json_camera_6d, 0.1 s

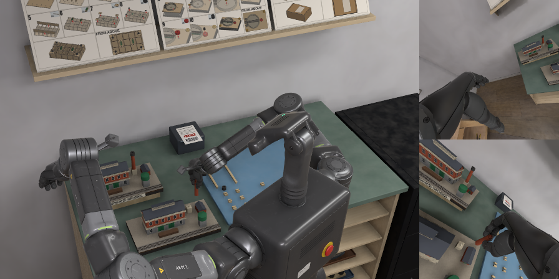R -46 155 1988, -3 76 65, -37 -61 70, 5, tips 15 35 124, 24 56 125, 6 53 125, -10 41 60, -20 38 55. L -348 136 1398, -1 80 60, 71 43 -56, 96, tips 15 12 123, 21 -106 124, 4 -106 125, -13 -107 122, -28 -104 102. Base. Camera 1454, 1 -80 -60
{"right": {"position": [-0.046, 0.155, 1.988], "rotation": [-0.931, 0.219, -0.294, -0.365, -0.611, 0.702], "gripper": 0.005, "thumb": [0.015, 0.035, 0.124], "index": [0.024, 0.056, 0.125], "middle": [0.006, 0.053, 0.125], "ring": [-0.010, 0.041, 0.060], "little": [-0.020, 0.038, 0.055]}, "left": {"position": [-0.348, 0.136, 1.398], "rotation": [0.708, -0.421, 0.567, 0.706, 0.430, -0.562], "gripper": 0.096, "thumb": [0.015, 0.012, 0.123], "index": [0.021, -0.106, 0.124], "middle": [0.004, -0.106, 0.125], "ring": [-0.013, -0.107, 0.122], "little": [-0.028, -0.104, 0.102]}, "base": [0.000, 0.000, 0.000]}

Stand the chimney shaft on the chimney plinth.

{"right": {"position": [-0.069, 0.173, 1.968], "rotation": [-0.934, 0.214, -0.287, -0.357, -0.613, 0.705], "gripper": 0.000, "thumb": [0.015, 0.039, 0.123], "index": [0.023, 0.053, 0.124], "middle": [0.006, 0.051, 0.124], "ring": [-0.010, 0.041, 0.060], "little": [-0.020, 0.038, 0.054]}, "left": {"position": [-0.347, 0.135, 1.397], "rotation": [0.708, -0.421, 0.567, 0.706, 0.430, -0.563], "gripper": 0.096, "thumb": [0.015, 0.012, 0.123], "index": [0.021, -0.106, 0.124], "middle": [0.004, -0.106, 0.125], "ring": [-0.013, -0.107, 0.122], "little": [-0.028, -0.104, 0.102]}, "base": [0.000, 0.000, 0.000]}
